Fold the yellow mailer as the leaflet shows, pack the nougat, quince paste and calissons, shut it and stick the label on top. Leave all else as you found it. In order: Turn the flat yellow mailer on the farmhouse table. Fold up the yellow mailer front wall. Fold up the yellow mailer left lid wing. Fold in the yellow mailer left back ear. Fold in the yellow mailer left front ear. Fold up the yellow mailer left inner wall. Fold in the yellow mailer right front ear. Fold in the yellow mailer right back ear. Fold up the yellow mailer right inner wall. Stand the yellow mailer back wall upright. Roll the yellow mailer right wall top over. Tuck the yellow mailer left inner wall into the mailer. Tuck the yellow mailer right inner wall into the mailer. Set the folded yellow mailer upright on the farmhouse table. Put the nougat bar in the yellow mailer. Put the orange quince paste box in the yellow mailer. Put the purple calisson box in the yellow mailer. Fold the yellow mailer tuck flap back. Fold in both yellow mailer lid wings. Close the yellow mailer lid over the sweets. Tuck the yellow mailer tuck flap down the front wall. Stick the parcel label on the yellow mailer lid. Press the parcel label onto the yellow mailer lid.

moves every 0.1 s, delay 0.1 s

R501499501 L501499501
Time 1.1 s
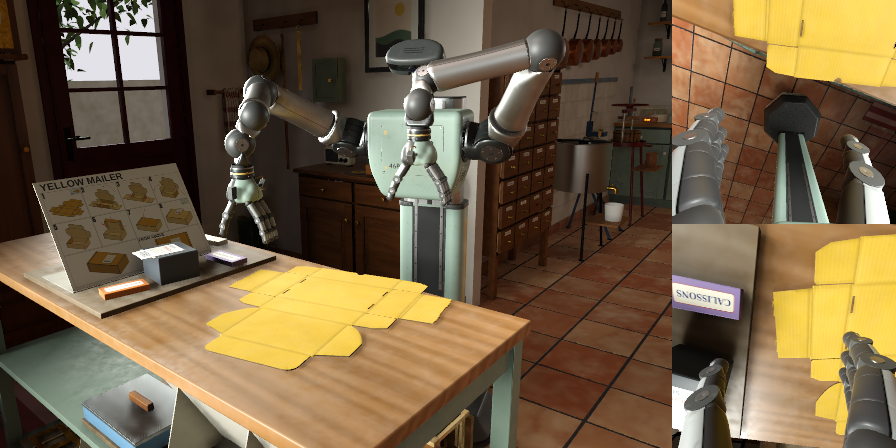C514 R438587597500600499590499457126t500425645i523574647m500574647r477574647e443500671 L551568600501600500410501543126t500576645i523426647m500426647r477426647e625479598

R501496501 L501497501
R501490501e501492497 L501490501e499492499
R501481501e501483497 L501482501e498483499
R501475501e501478497 L501476501e499478500
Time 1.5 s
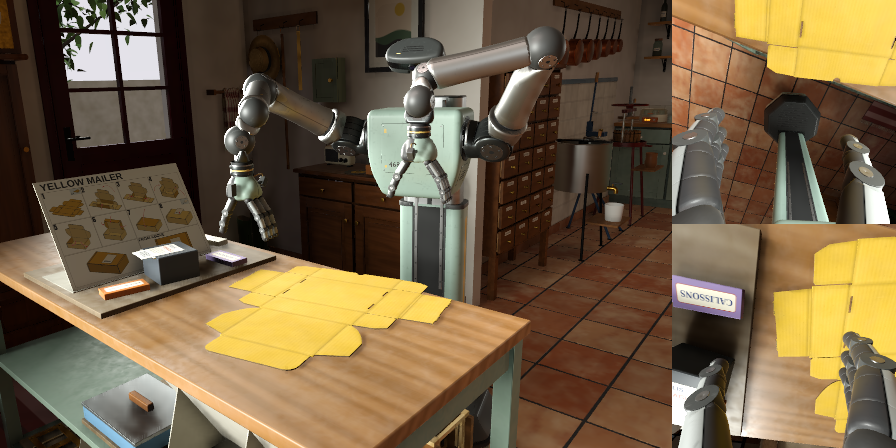C514 R438584597501600499590499457126t500425645i523574647m500574647r477574647e443498671 L551565600501600500410501543126t500576645i523426647m500426647r477426647e625477598

R501474501e502478498 L501474502e499478501
R501476501e502480497 L501476501e499479500
R501479501e501481497 L501479500e498480499
R501483501e501482497 L501483500e498481498
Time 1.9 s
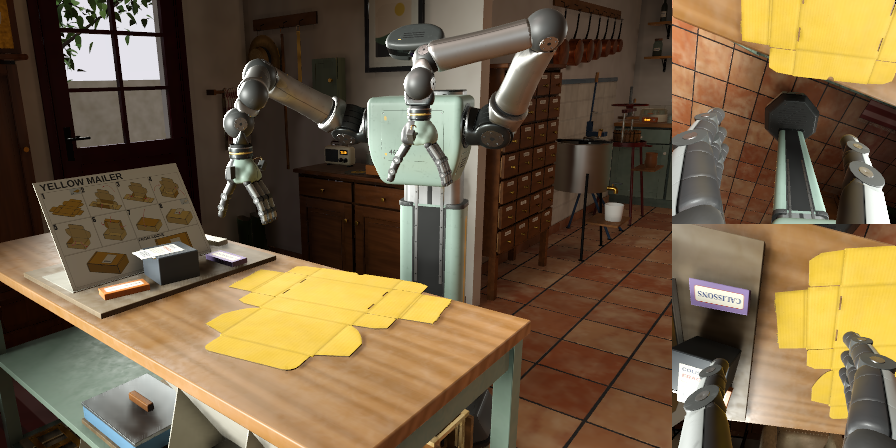C514 R438574597500600499590499457126t500425645i523574647m500574647r477574647e443488671 L552554600501600500410501543126t500576645i523426647m500426647r477426647e625467598

R501488501e500486496 L501488501e497485497
hold
hold
hold
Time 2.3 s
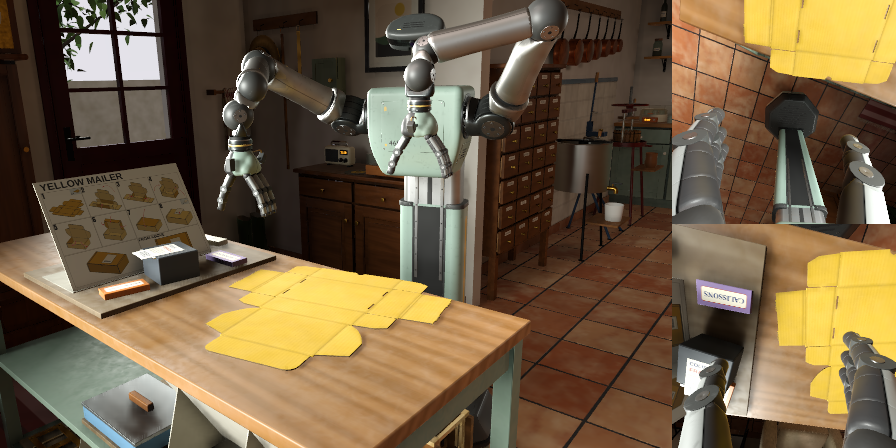C514 R438570597500600499590499457126t500425645i523574647m500574647r477574647e443482671 L552551600501600500410501543126t500576645i523426647m500426647r477426647e625461598

hold
R501498501
L501499501 B501502499
B506508494
B515517486
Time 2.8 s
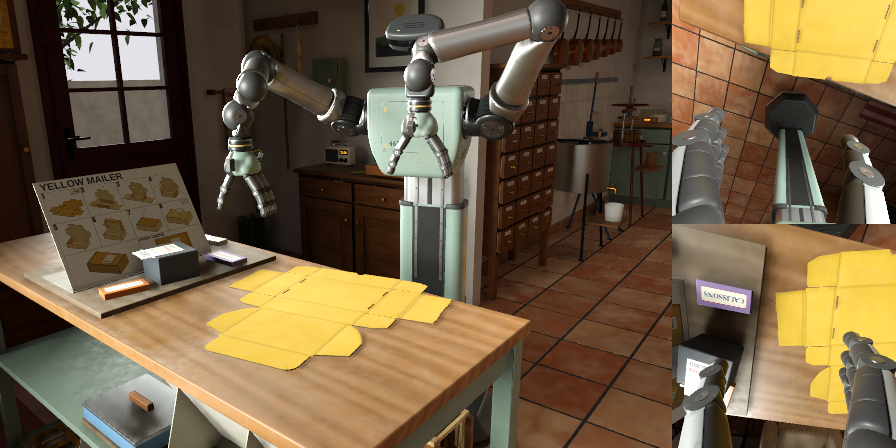C514 R438570597501600499590499457126t500425645i523574647m500574647r477574647e443482671 L551550600501600500410501543126t500576645i523426647m500426647r477426647e625461598

B523526478
B530535472
B536541467
B540546463
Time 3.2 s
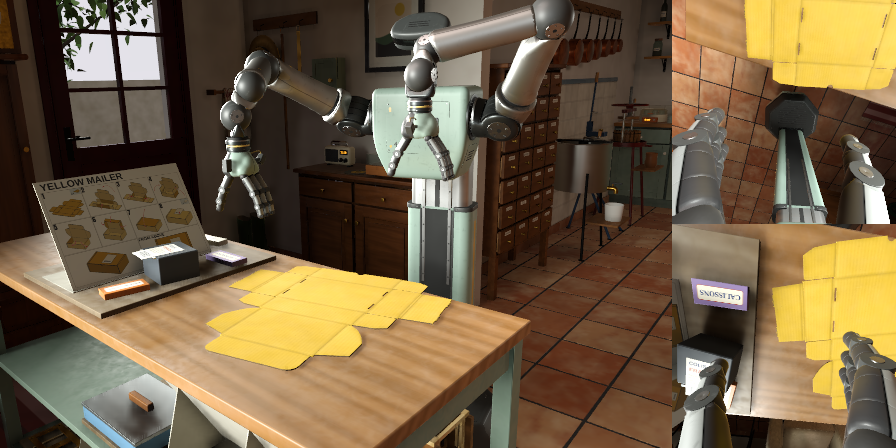C514 R437570593501600499587499451126t500425645i523574647m500574647r477574647e447482665 L551551588501600500412501548126t500576645i523426647m500426647r477426647e624461581

B540546462
B540546462
B538542464
B533537469
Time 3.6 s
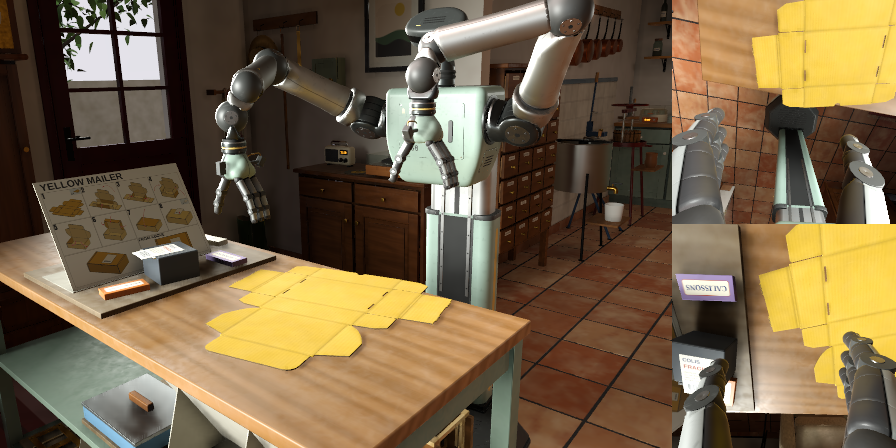C514 R436570583500600499581499442126t500425645i523574647m500574647r477574647e453482655 L548551566501600500419501558126t500576645i523426647m500426647r477426647e620461551

B527531474
B519523481
B511514489
R500498504
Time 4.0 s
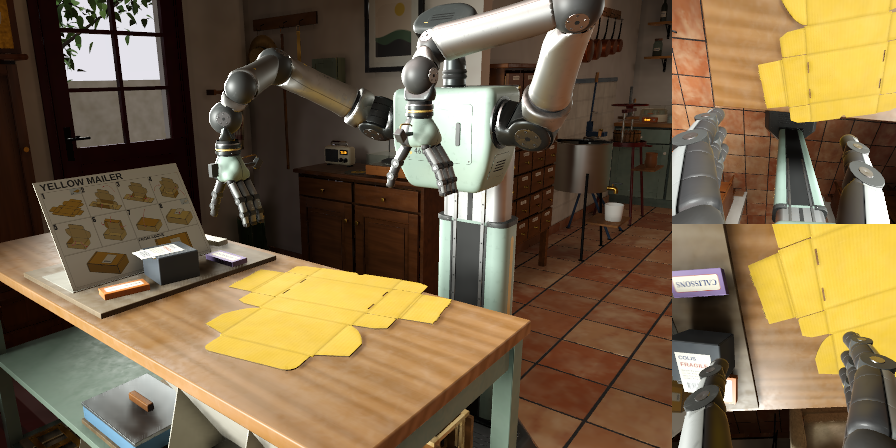C514 R434570577500600500576500435126t500425645i523574647m500574647r477574647e457482648 L544551550501600500424500564126t500576645i523426647m500426647r477426647e615461530

hold
hold
hold
hold
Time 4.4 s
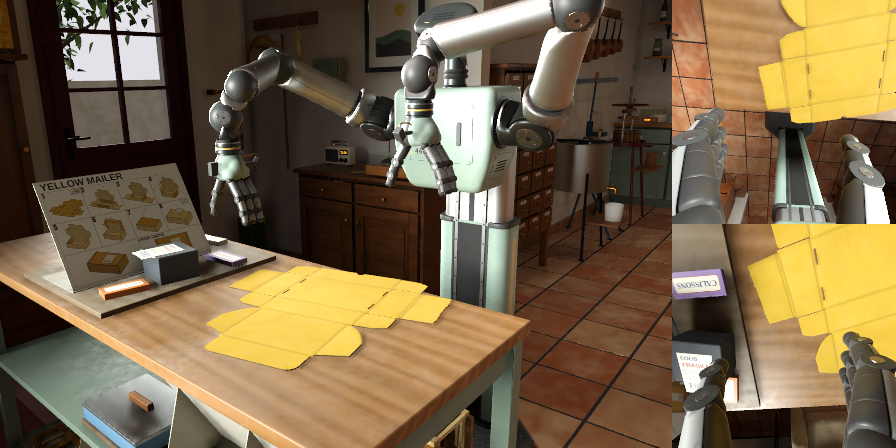C514 R434569578500600499576499435126t500425645i523574647m500574647r477574647e458482647 L544550551501600499424501565126t500576645i523426647m500426647r477426647e615461529

hold
hold
hold
hold
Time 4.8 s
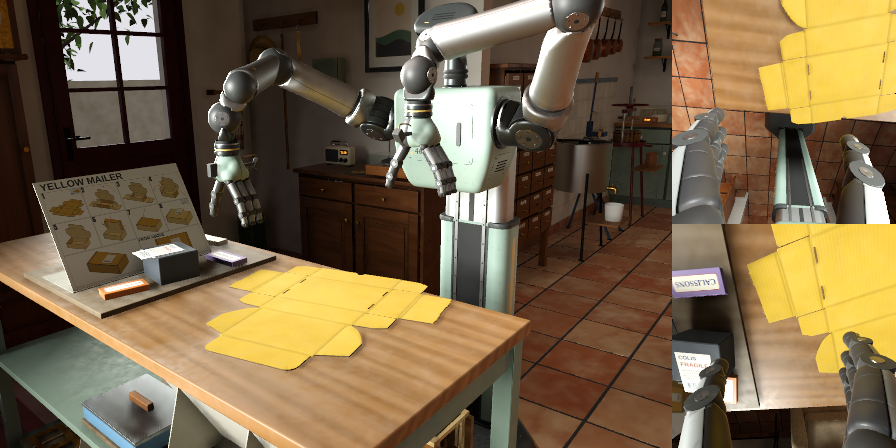C514 R433570577500600499576499435126t500425645i523574647m500574647r477574647e458482647 L544551550501600500424501565126t500576645i523426647m500426647r477426647e615461529

hold
R506505505497491497500t500502500i500498500m500498500r500498500 L495511495505494502500t500497500i500503500m500503500r500503500
R511510510495482493500t500506500i500494500m500494500r500494500 L489522489510489503500t500494500i500506500m500506500r500506500
R511512512494480492500t500509500i500491500m500491500r500491500 L488526487511487504500t500491500i500509500m500509500r500509500
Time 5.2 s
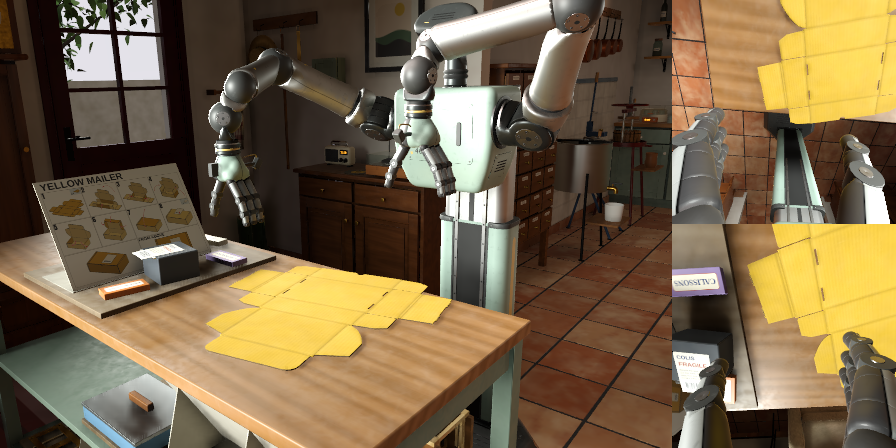C514 R435571578502600498579497439126t500425645i523573647m500573647r477573647e457483649 L543552549500600503422498562126t500575645i523427647m500427647r477427647e615463527

R511512512493480493500t500511500i500490500m500490500r500490500 L488524488511487504500t500489500i500510500m500510500r500510500
R513512513492480494500t500510500i500489500m500489500r500489500e489516523 L489524488511487504500t500490500i500511500m500511500r500511500
R513511513492479494500t500508500i500489500m500489500r500489500e489519523 L489525488510486503500t500492500i500511500m500511500r500511500
R512512513491480495500t500506499i500489499m500489499r500489499e490521523 L490524488509486502500t500494500i500511500m500511500r500511500
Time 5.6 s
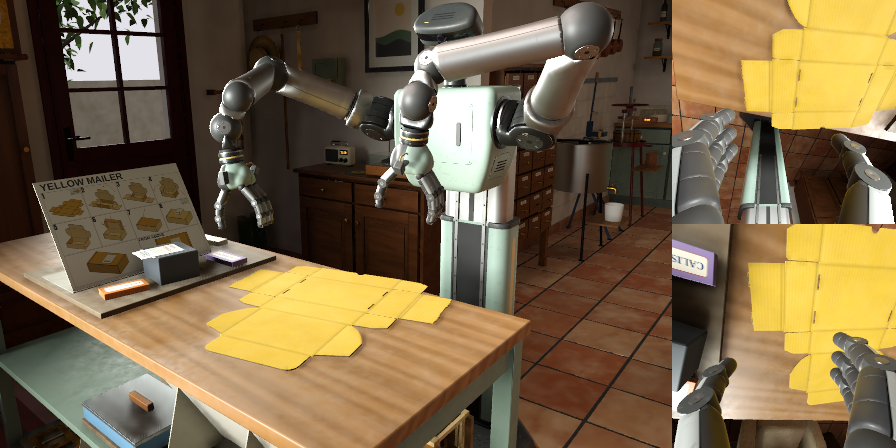C514 R440576583514598490593483467107t500436646i523561647m500561647r477561647e452488660 L537564544493598519411485544107t500564645i523439647m500439647r477439647e615475517

R511513514490481496500t500506499i500489499m500489499r500489499e491522526 L490524487510486502500t500494500i500511500m500511500r500511500
R511514515489481497500t500506500i500489500m500489500r500489500e493521527 L490524486510485502500t500494500i500511500m500511500r500511500
R512513514488481498500t500507499i500489500m500489500r500489500e494524528 L491523486509485501500t500493500i500511500m500511500r500511500
R512514515488481499500t500509499i500489500m500489500r500489500 L492523487508485500500t500492499i500511500m500511500r500511500
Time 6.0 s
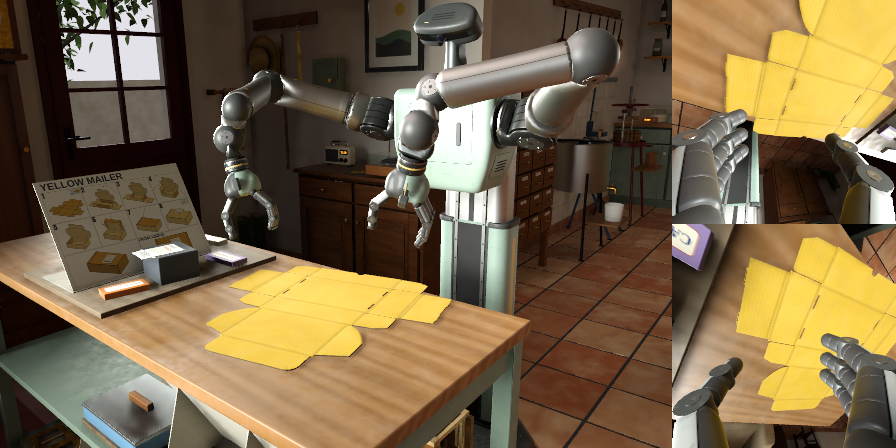C514 R444582588524595481597476500087t500443645i523548646m500548646r477548646e449497673 L532575539486594532405478521088t500557646i523452647m500452647r477452647e616487511

R511514516487482501500t500510500i500488500m500488500r500488500 L493523487508485500500t500491499i500512500m500512500r500512500
R511514516486482502500t500510500i500495500m500495500r500495500 L494523486508485499500t500490500i500505500m500505500r500505500
R511515517487482503500t500510500i500495500m500495500r500495500 L494523486508485499500t500489500i500505500m500505500r500505500
R510515517487483506500t500510500i500497500m500497500r500497500 L494523486507484499500t500490500r500503500
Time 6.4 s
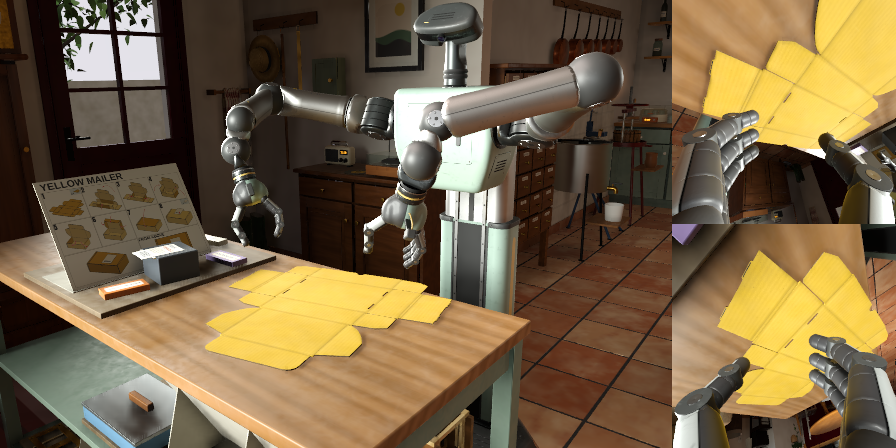C514 R449589594529591470593481532066t500452645i523536646m500536646r477536646e449506687 L527586533479590539402479495067t500548645i523464647m500464647r477464647e616497507

R510516517487484508500t500510500e506520531 L495523486507484498500t500490500
R509518516488486507500t500505500i500496500m500496500r500496500e506520529 L496524489506488498500t500498499i500503499m500503499r500503499
R508522515490488506500t500501500i500499500m500499500r500499500 L497526492504491499500t500491499i500507499m500507499r500506499
R506527511492491506500t500502500 L497528494503493499500t500498500i500501500m500501500r500501500
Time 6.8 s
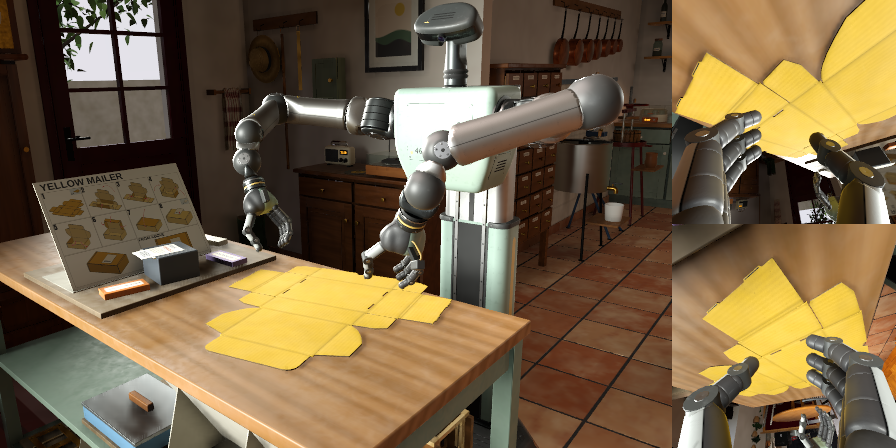C514 R453597601528587460583499556053t500463645i523533647m500533647r477533647e452514701 L525596527473586543405484472054t500538645i523466647m500466647r477467647e616507505

R505529508495494504500t500506499i500498500m500498500r500498500 L499528495502494499500t500497500i500501500m500501500
R503518504497497502500t500503500i500501500m500501500r500501500 L500517498i500497500m500497500r500497500
R501505502499499501500e500505500 Li500498500m500498500r500498500
Le497498501
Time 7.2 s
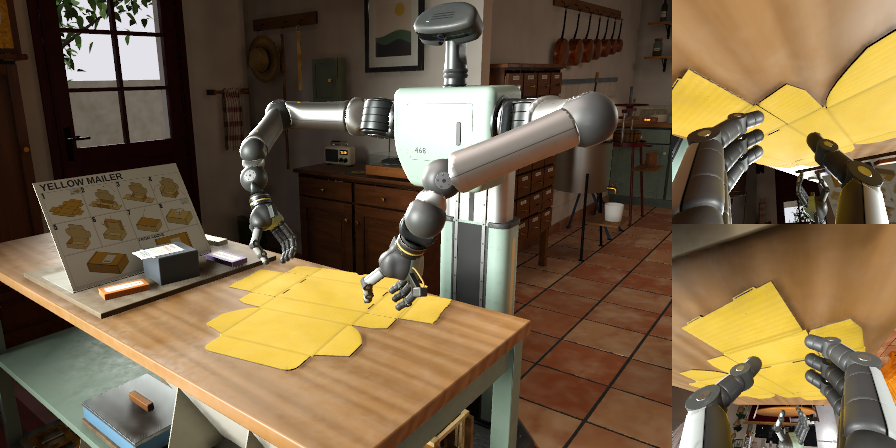C514 R455608605527586456577509563048t500466645i523532647m500532647r477532647e454519705 L523607525471585544408487464049t500535645i523469646m500469646r477468647e614513505

R502499501
hold
hold
hold
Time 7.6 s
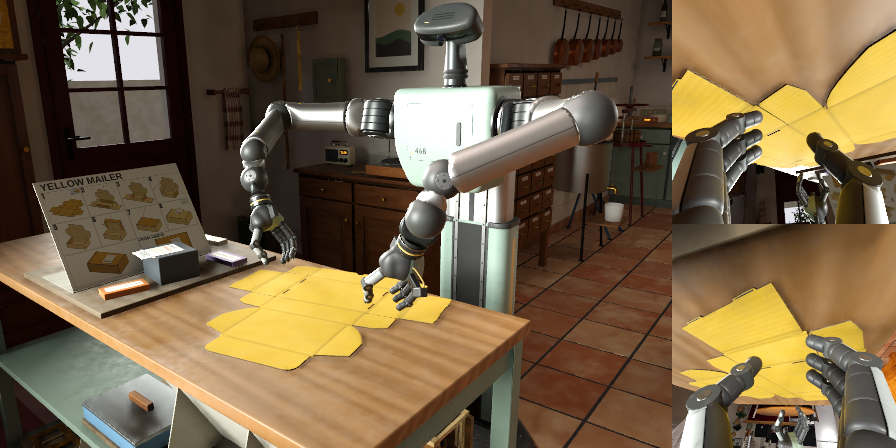C514 R455608605527586456577509564050t500465645i523533647m500533647r477533647e454520705 L523607526471585544408486464050t500535645i523467646m500467646r477467646e614513505

R502498500 L502499500
hold
hold
hold
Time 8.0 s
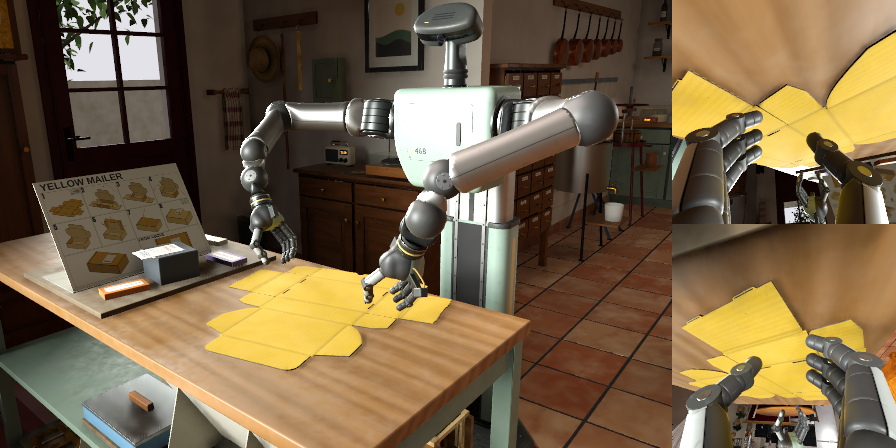C514 R455607605527586456577509563050t500465645i523533647m500533647r477533647e454519705 L524607526470585544408486464050t500535645i523467646m500467646r477467646e615513505

R503508501 L502508500
R505516502 L503516501
R504517502 L503518501
R501512501 L502513501
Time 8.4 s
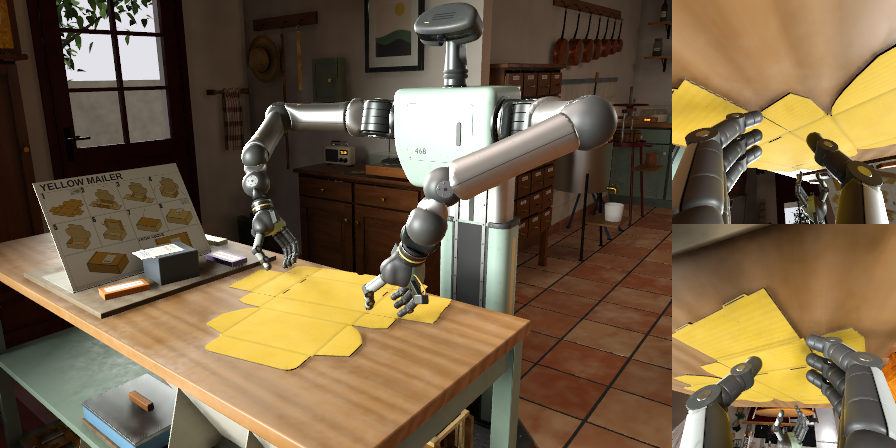C514 R456612605527586456577509564050t500465645i523533647m500533647r477533647e453520705 L524612526471585544408487464050t500535645i523467646m500467646r477467646e614515504

R501507501 L502507501
hold
Ri500501502
Li500498501
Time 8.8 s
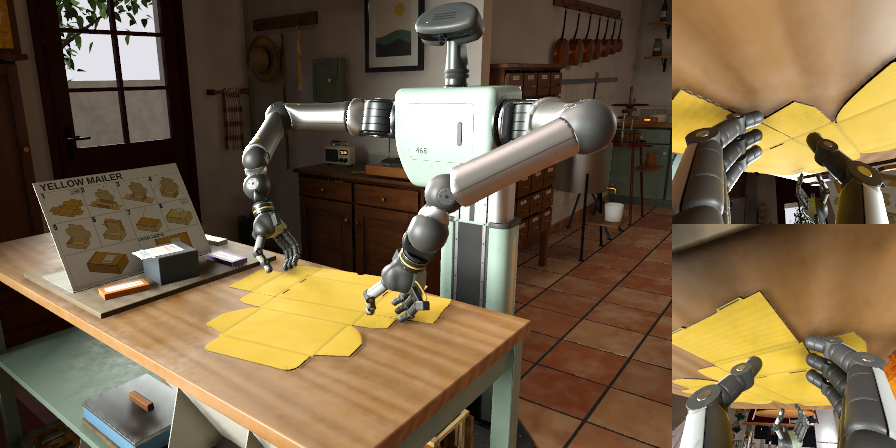C514 R457613605527586456577508564050t500465645i523532645m500533647r477533647e453520704 L525614526470585544408486464050t500535645i523468646m500467646r477467646e613517504

Ri500502503 L500501500
R499502497 L499501505
R498499493 L499500510i500498501
R496499490498500501500i500501503 L502498510i500497501
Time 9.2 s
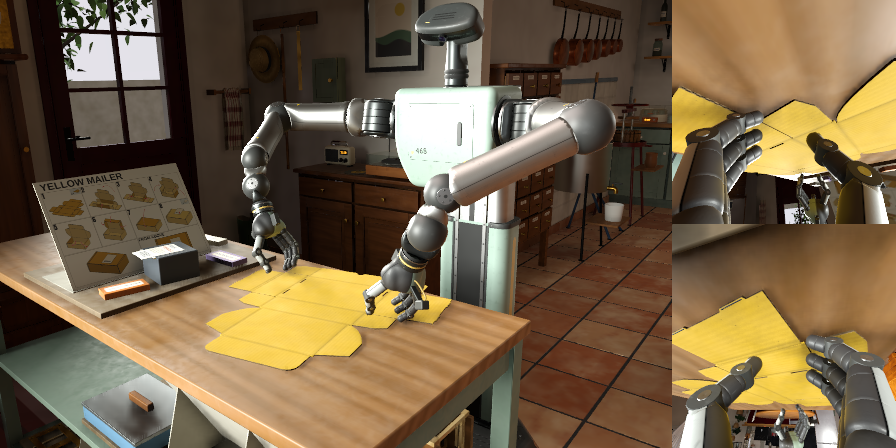C514 R456613604527586457577508564050t500465645i523534646m500533647r477533647e453520703 L524614527471585543408487464050t500535645i523469646m500467646r477467646e613517504

R492499489498501501500 L507498508501500500500
R489499488498502501500 L510499509i500497501
R487499486497502501500i500495500 L511499511501500500500
R486499484i500494499 L511499513
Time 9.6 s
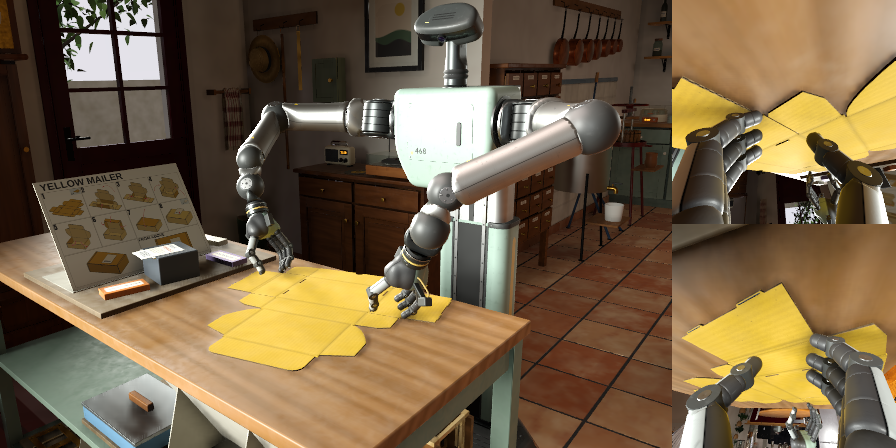C514 R452612599526586455578509562050t500465645i523538649m500533647r477533647e451520699 L527614531471585544408487464050t500535645i523467647m500467646r477467646e616517504

R484498482498502502500i500494499 L512499514501501499500
R483497478498502502500i500495499 L512499515
R483497476497502501500i500497499 L512499517501500499500i500499500
R483498473498503501500i500499499 L511499518501500499500i500500499
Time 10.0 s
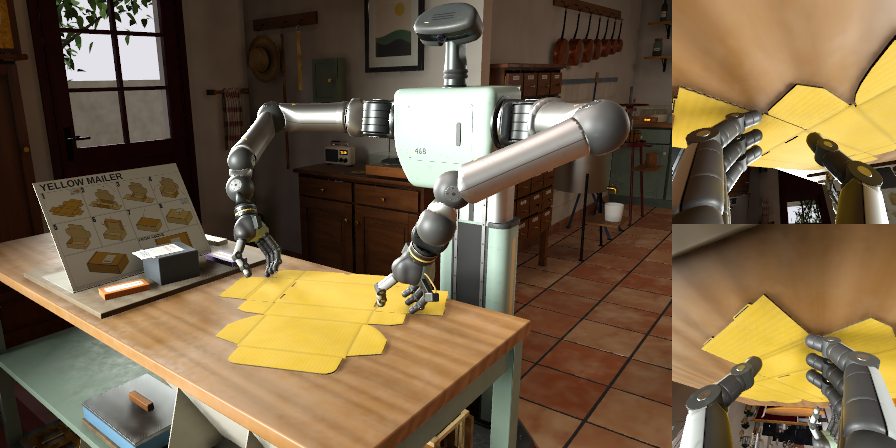C514 R444611591524585453579512560050t500465645i523532648m500533647r477533647e449519693 L532613537472585545407489465050t500535645i523466647m500467646r477467646e620517504

R483499470498503502500 L510498520501501499500
R484499465497503502500 L508497520501501498500
R485501464498503502500i500501500 L507497521
R486500463498503502500 L504498522501500499500
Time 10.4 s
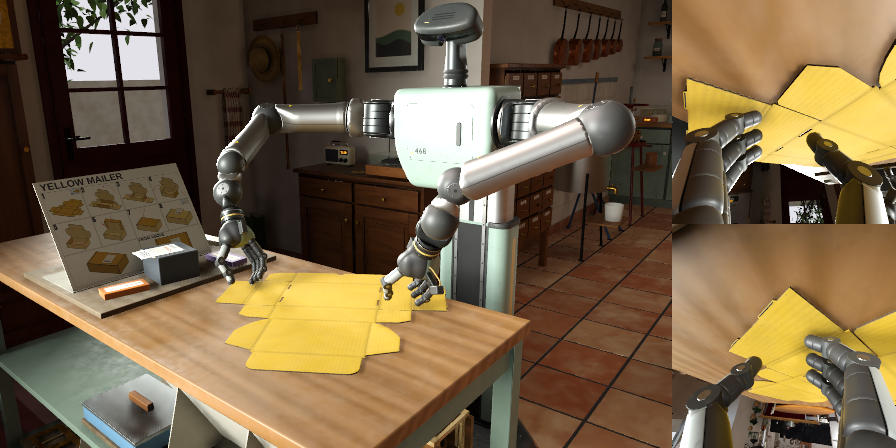C514 R436611577520584449581515556050t500465645i523531647m500533647r477533647e446520681 L536613545475585546407491465050t500535645i523466646m500467646r477467646e622517504

R488499462498503502500 L501499524501500499500i500501500
R490500462498504502500i500501500 L498500524501501498500
R490498461498504502500i500501500 L496502525
R491495464498503502500 L494502524501501499500
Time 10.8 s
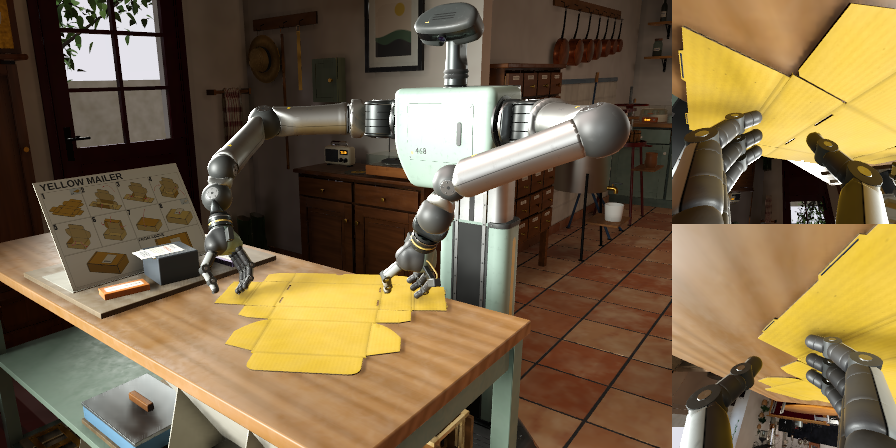C514 R430611560516583446584518552050t500465645i523533646m500533647r477533647e445522666 L536612556477585548406494466050t500535645i523467646m500467646r477467646e620518504

R493491466497503502500 L492501523501500498500
R496490467497503502500 L491500522501500498500
R499494466498503502500 L490501522
R501498466499503502500 L489501520501501499500
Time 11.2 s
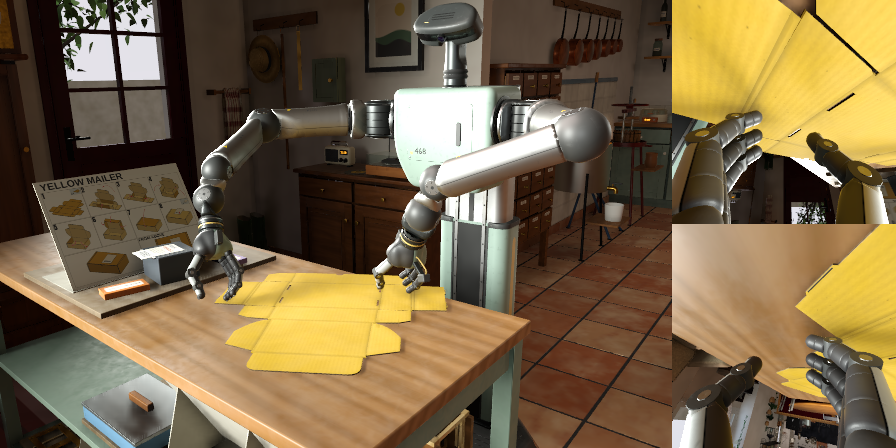C514 R426608544512581443585521548050t500465645i523533646m500533647r477533647e446523654 L532613565479585549406497466050t500535645i523467646m500467646r477467646e612520504

R503500466499503502500 L488501517
R504500469498503502500 L487499514500500499500
R505501472498502502500 L489496512500500499500
R505499475499502502500 L490495510
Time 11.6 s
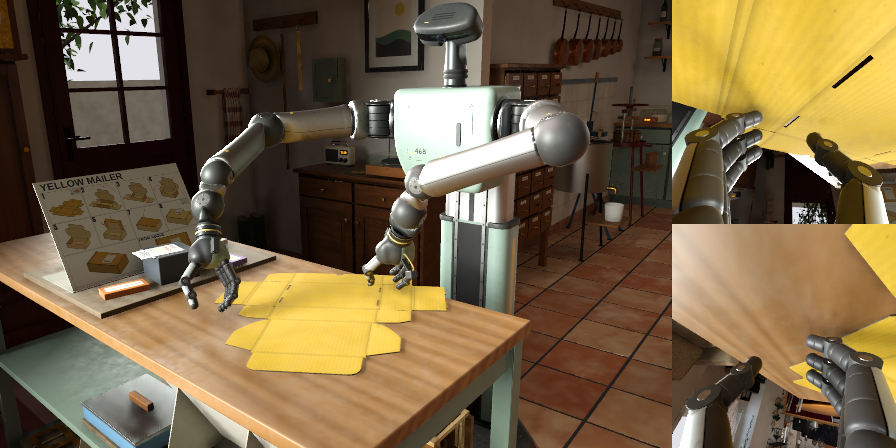C514 R426608530508581441586524544050t500465645i523533646m500533647r477533647e450525640 L527613572481585549406499467050t500535645i523467646m500467646r477467646e603522506

R505499478499502502500 L490496508
R505500481499502501500 L491497507501500499500
R505501485 L493498507
R503500493499501501500
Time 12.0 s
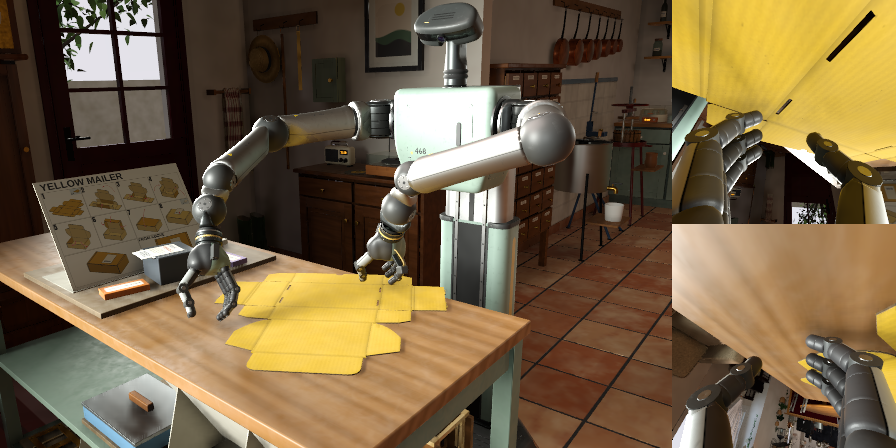C514 R428609520505580440587525542050t500465645i523533646m500533647r477533647e454527631 L522612576482585550406500467050t500535645i523467646m500467646r477467646e597522507

L500499502
R502498501
hold
R501497502 L501499499
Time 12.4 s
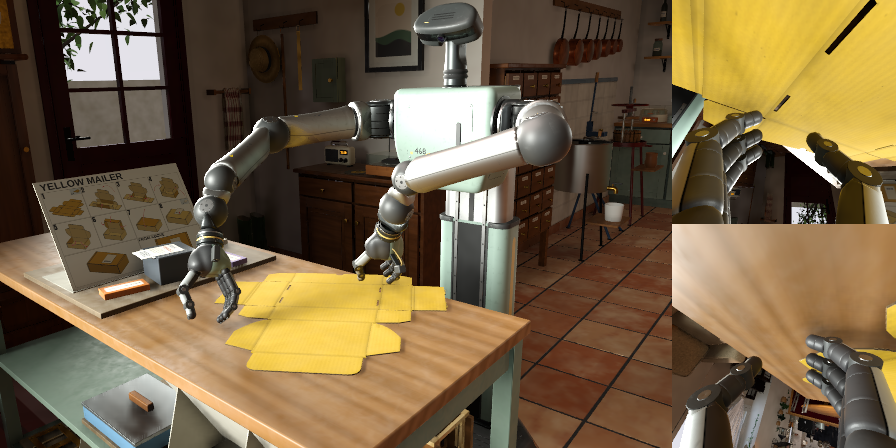C514 R428609519504580440587527541050t500465645i523533646m500533647r477533647e455527629 L522612577483585550406500467050t500535645i523467646m500467646r477467646e596522508

R501489508501499500500 L503495494
R503482517501498499500 L505490489499500501500
R506485532502497498500 L507488486499500502500
R507494545503496498500 L508489484499500502500
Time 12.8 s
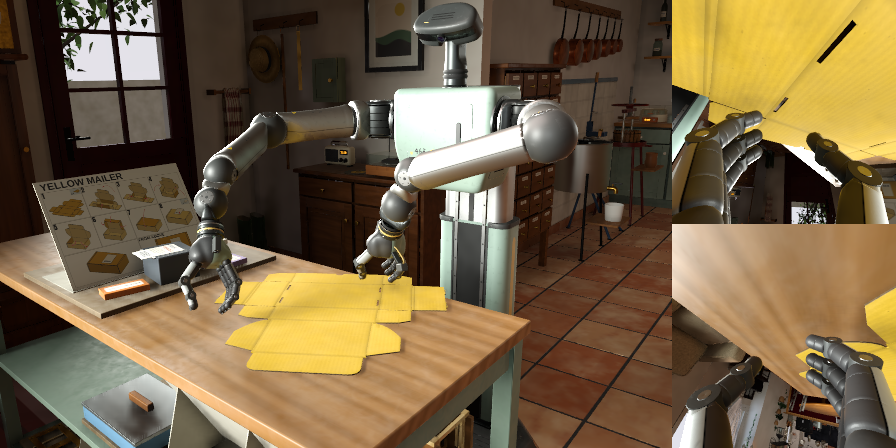C514 R429604523506580441587525543050t500465645i523533646m500533647r477533647e452524633 L523609573482585550406499467050t500535645i523467646m500467646r477467646e598520507

R507499550503495498500 L508493479499500502500
R507500550503494497500 L509496475499499502500
R508500550504494497500 L511498471498499503500
R509499550504495497500 L512498470498499503500
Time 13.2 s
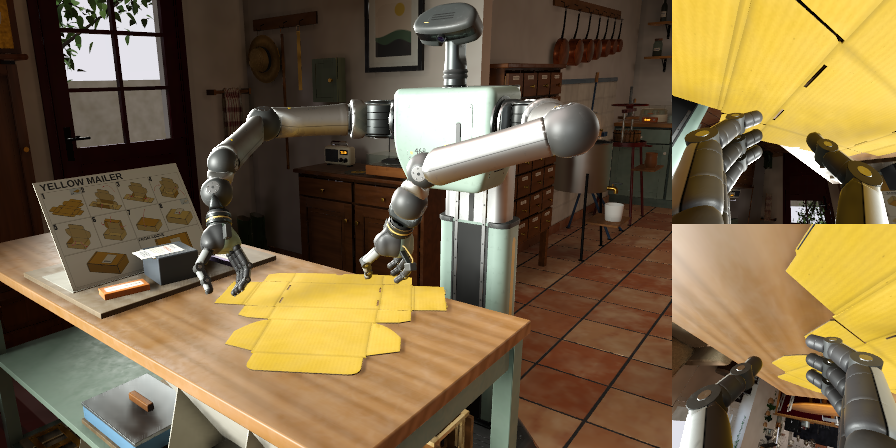C514 R433604545513582445584520550050t500465645i523533646m500533647r477533647e447521652 L526607563478585548406495466050t500535645i523467646m500467646r477467646e607518505

R508498549503495497500e497494535 L512498471499499503500
R508499550503494497500e497493535 L511498472499499503500
R508499550504494497500 L510498473498500502500
R508499549504495497500 L510498474498500502500
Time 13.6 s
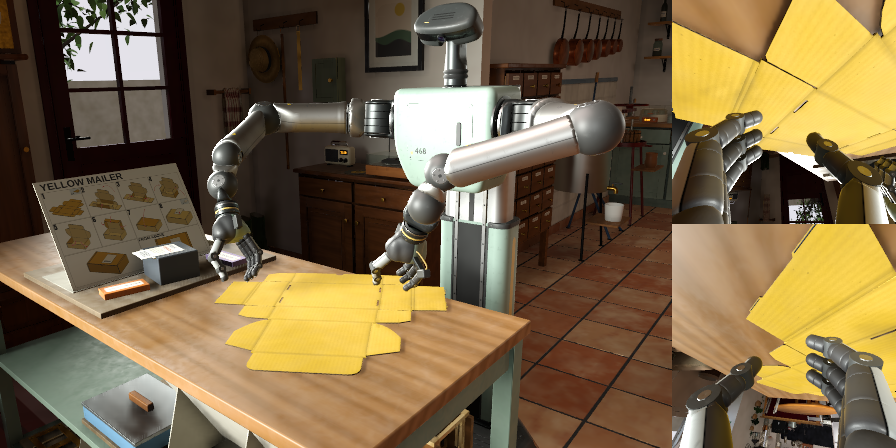C514 R437604567520584450580515557050t500465645i523533646m500533647r477533647e445518669 L530606550474585546407490465050t500535645i523467646m500467646r477467646e618517504

R507501547503495497500 L511499473498499502500e514495501
R506504541503496498500 L510501475499499502500
R504511527502497499500 L508509482499500502500
R503518512 L505518489
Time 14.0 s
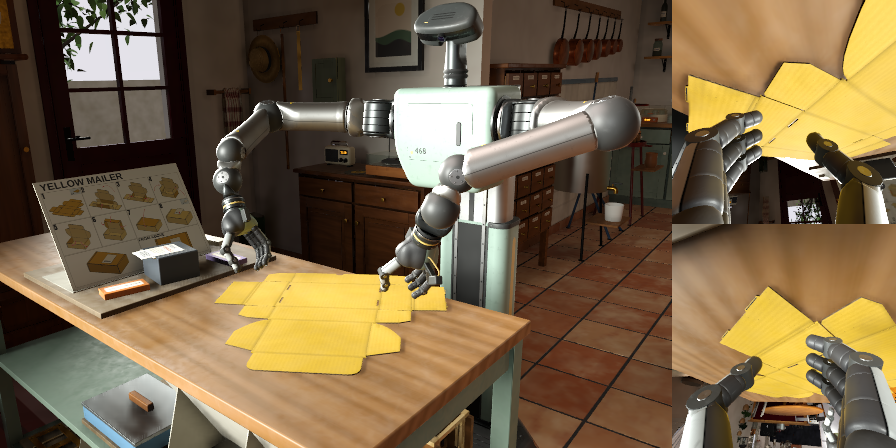C514 R440605586526586455577510563050t500465645i523533646m500533647r477533647e447518684 L534607539471585544407487465050t500535645i523467646m500467646r477467646e624515504

R501520503 L502520494
R500517501 L501518498
R501509500 L501510501
Ri500500501 Li500499501
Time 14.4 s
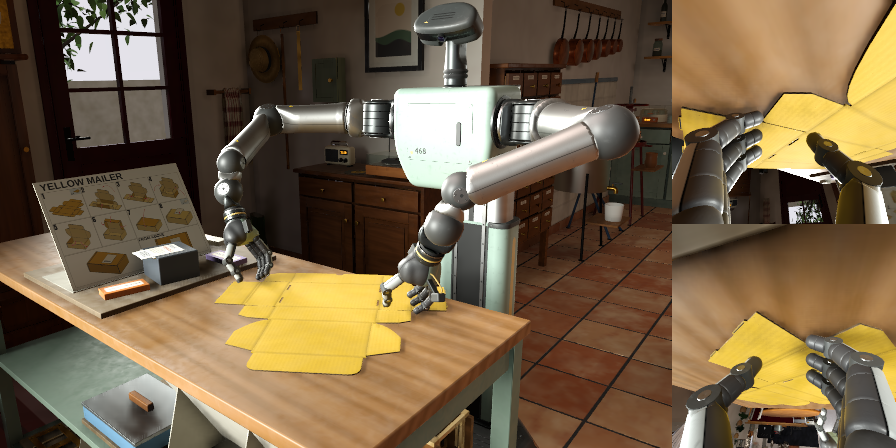C514 R440613587527586456577509564050t500465645i523533646m500533647r477533647e447521685 L534614537471585544407487465050t500535645i523468646m500467646r477467646e624519504

L501503500500499501500
Li500497502
R500502500500500500500 Li500496502
Ri500502502
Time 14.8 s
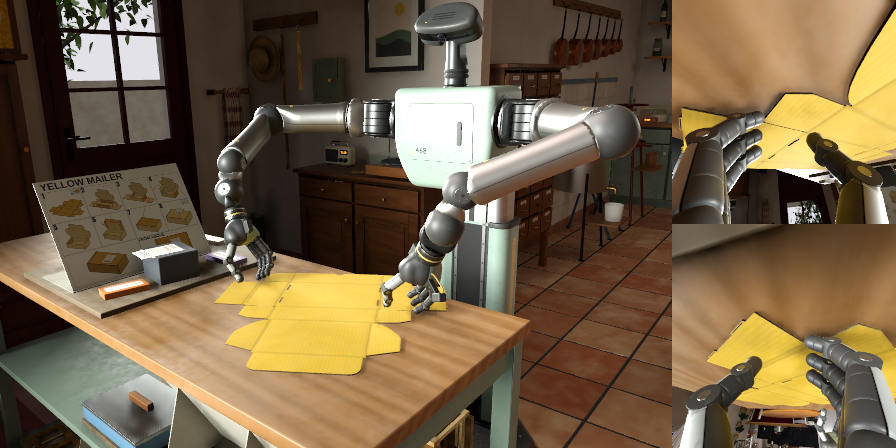C514 R440613587527586456577509564050t500465645i523532646m500533647r477533647e447521684 L535614537471585544408486464050t500535645i523469645m500467646r477467646e624519504

R501502500i500503502 L500503501i500495502
R504503496 L498503505
R506504491 L496502510i500494502
R502504487i500504502 L498502512
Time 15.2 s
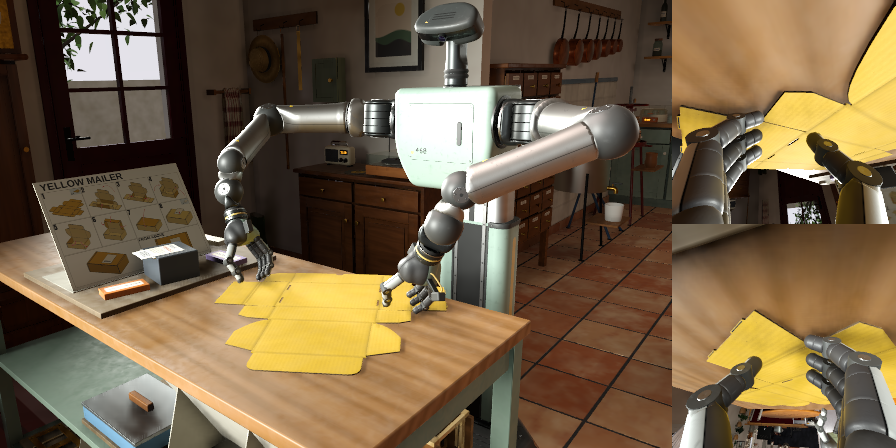C514 R441613586527586457577508564050t500465645i523531646m500533647r477533647e447521683 L534614538471585544408486464050t500535645i523469646m500467646r477467646e624519504

R496504486498501501500 L502502512501500500500i500494503
R492504482497502501500 L504503514i500493503
R490504479497503501500 L504503515501501499500
R489505476497503502500i500494501e499503481 L504503517i500491502
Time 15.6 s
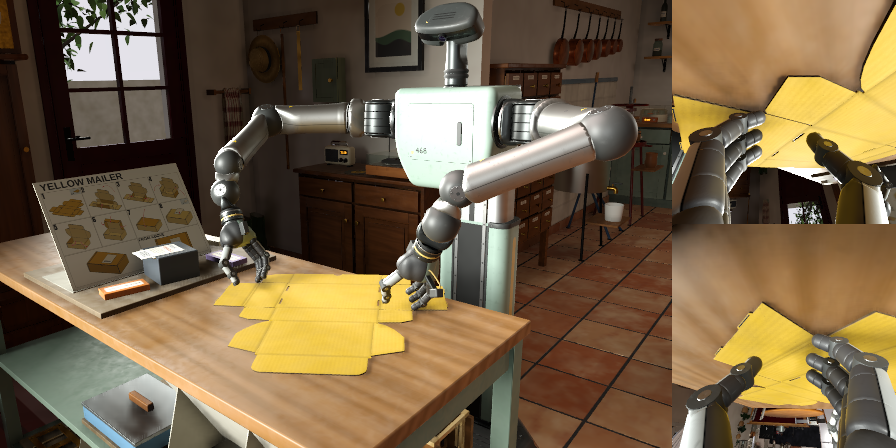C514 R438612580526586456578509563050t500465645i523541647m500533647r477533647e446521678 L534614542471585544407487465050t500535645i523471646m500467646r477467646e623520504

R488505472496503502500i500491500e498501478 L503504520502500499500i500489502
R488505469496504502500i500488500e500506477 L503504522502500499500i500489502
R488505466496504503500i500487500e501508475 L501504524502501499500i500488502e492503501
R489505464495504503500i500487500e502508473 L499504525502500498500i500488502e490501500
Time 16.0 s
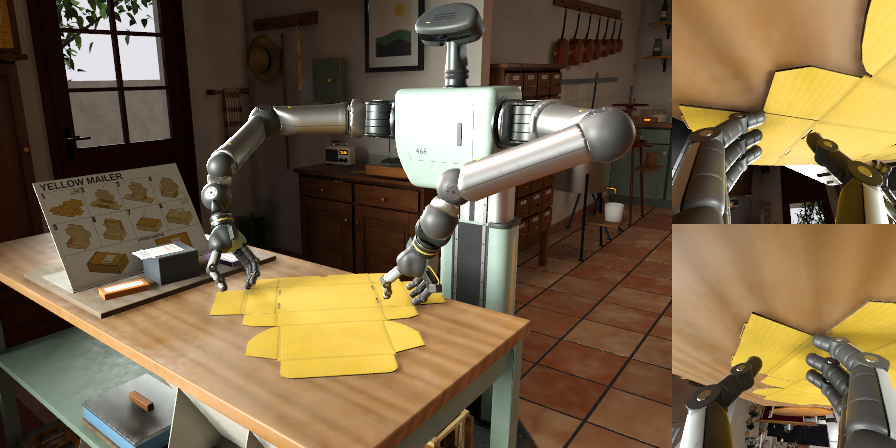C514 R433612568523585453580511559050t500465645i523539647m500533647r477533647e445521668 L535614550474585545407489466050t500535645i523471646m500467646r477467646e622520504

R490505462495504503500i500488500 L497504526502500498500i500487502
R492505461496504503500i500490500 L496505526502501499500i500488502
R494504459496504503500i500494501 L494505527502501499500i500488502
R497503459496505503500 L491505526502500499500
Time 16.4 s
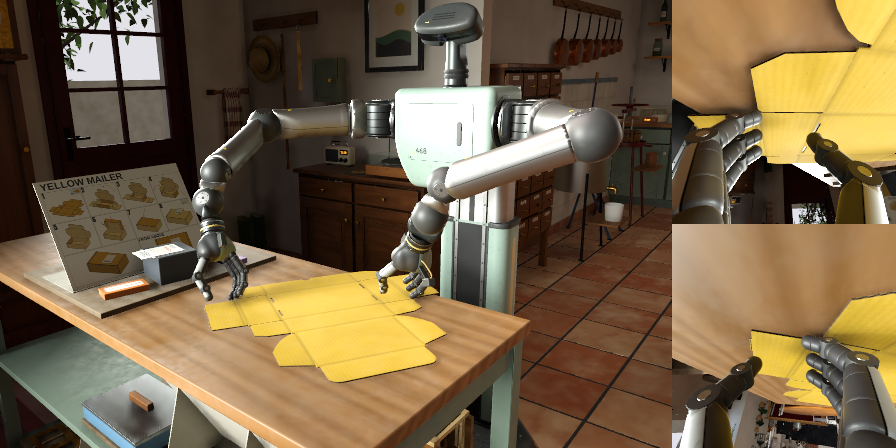C514 R428612552518584448583515554050t500465645i523526645m500533647r477533647e446523655 L534614560477585547406493467050t500535645i523466646m500467646r477467646e616520504

R499502460496505503500i500503502 L490505525502500499500
R500502462496504503500i500506502 L489505524502500499500i500493502
R502502463496503503500i500508502 L487505522
R504503467497504503500i500510502 L487505519501500500500i500497502
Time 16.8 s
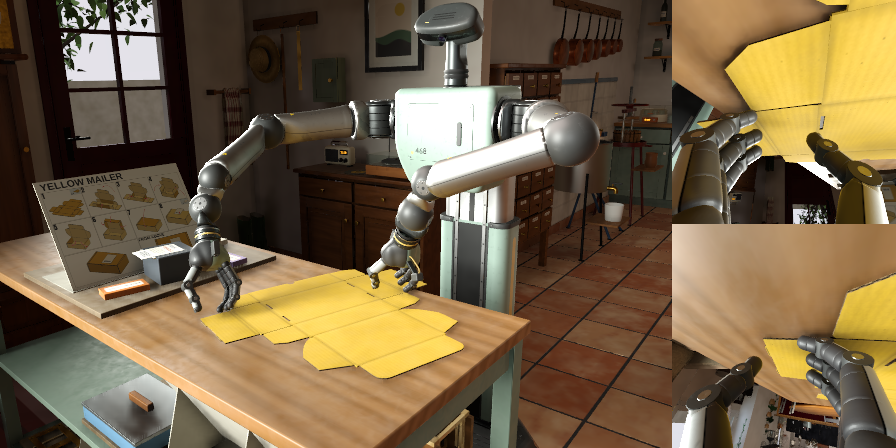C514 R426612535512582444585520548050t500465645i523524645m500533647r477533647e449526642 L529614569481585548406497467050t500535645i523461647m500467646r477467646e607522505

R506503469498504503500i500511503 L487505518501500500500i500500502
R506503472498503502500i500512503 L487505516501500500500i500503502
R506503475498503501500i500512503 L487505514i500505501
R506504480498502501500i500513503 L488505511501500501500i500507501e486504504
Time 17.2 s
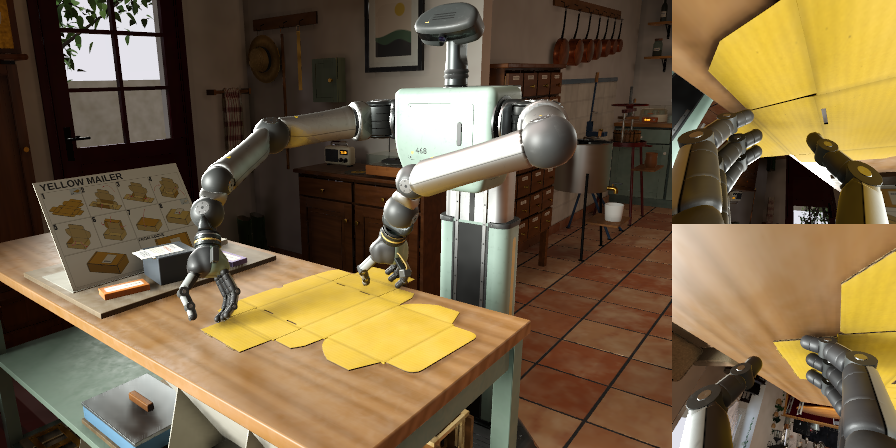C514 R427611522507581442587524544050t500465645i523528646m500533647r477533647e454528631 L524615576484586549405500468050t500535645i523457647m500467646r477467646e598523507

R506504484498502502500i500513502 L491505509i500510501
R505505490i500513502 L494505506i500511500
Ri500513502 Li500513500
Ri500513502 Li500515500
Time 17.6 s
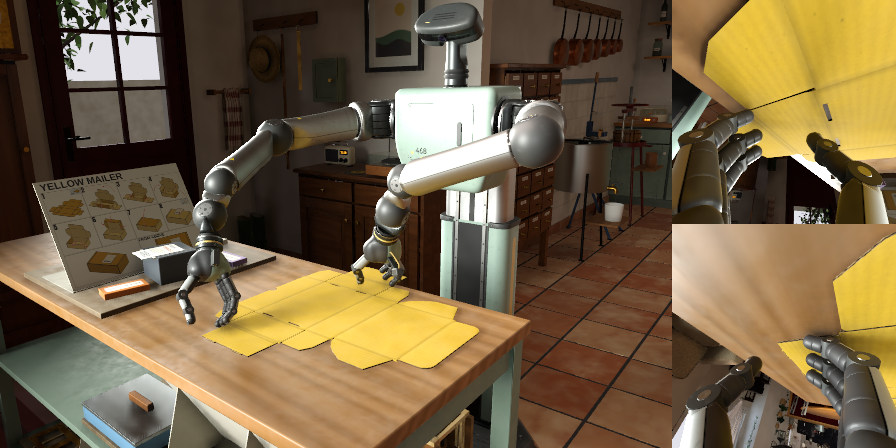C514 R428611517504581441587526542050t500465645i523530646m500533647r477533647e457529626 L521615578485586550405502468050t500535645i523458647m500467646r477467646e593523509

Ri500514502 Li500516500
R502503500 L499503501i500517499
R496493502i500515502 L504493499i500519499
R493483506500498499500i500515502 L508483495500498503500i500518498
R505482520500493499500i500507501 L502482483499495503500i500506499
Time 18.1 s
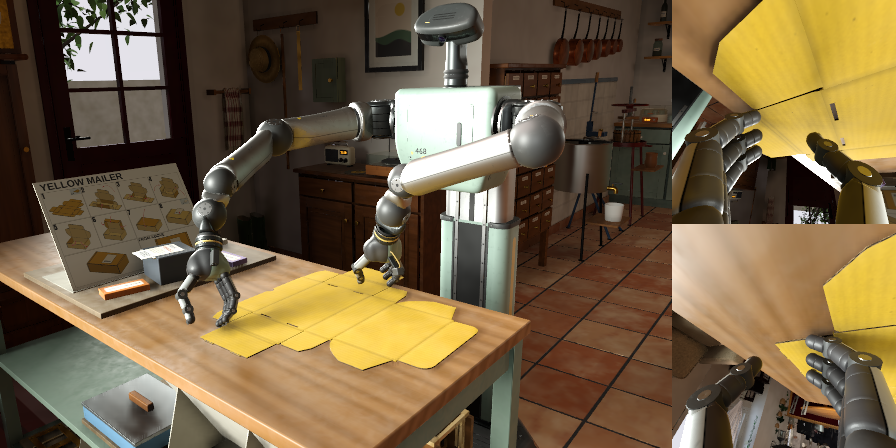C514 R427610517504581441587526542050t500465645i523537647m500533647r477533647e457529626 L522614578484585550405501468050t500535645i523470647m500467646r477467646e594523508

R521488535502488499500i500493499 L492487471498492504500i500494500
R529495543503486499500i500489499 L484493464498491504500i500491501
R530497542503485498500e488488528 L480496461498490503500i500492500e507496498
R531499542504484498500i500495499e491488525 L479497459498489503500i500495500e504496499
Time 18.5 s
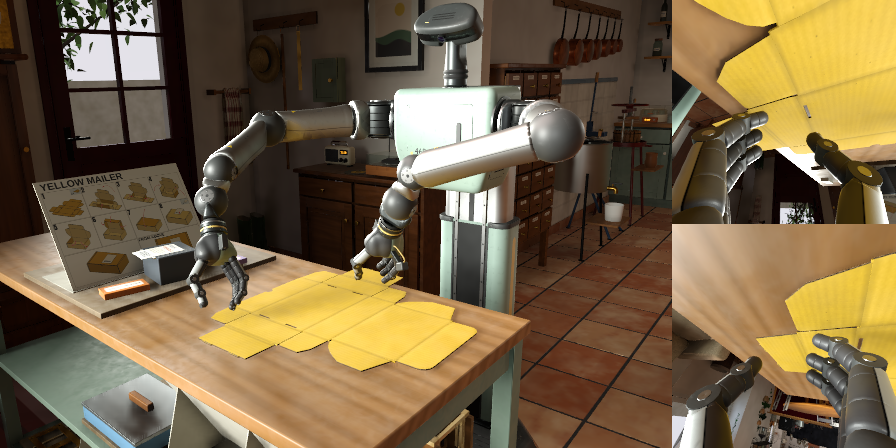C514 R434605529514582444580524555050t500465645i523538647m500533647r477533647e451523638 L518608567475585546409496458050t500535645i523472646m500467646r477467646e601520506

R532499542504483498500e493490523 L478497458498489503500
R533499542504484498500e494492522 L478497459497489503500
R534498542504484498500e495491520 L478497460497489503500
R534497541504484498500 L477497461497489504500
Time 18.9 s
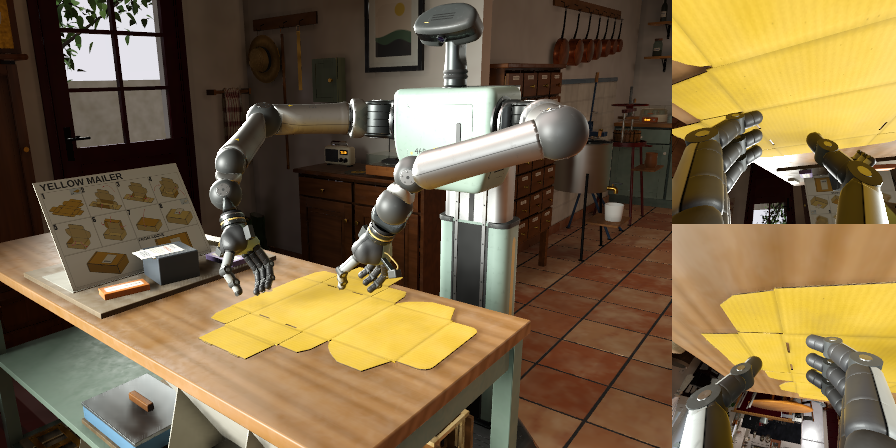C514 R448605547528584454565519573050t500465645i523533647m500533647r477533647e447518651 L507607548465585538418491444050t500535645i523467646m500467646r477467646e603519506

R534499540504484498500 L476497461497489504500
R535499538504484498500 L475497462497489503500
R537498537504484498500 L474496462497488503500
R538498537504484498500 L473496463497488504500
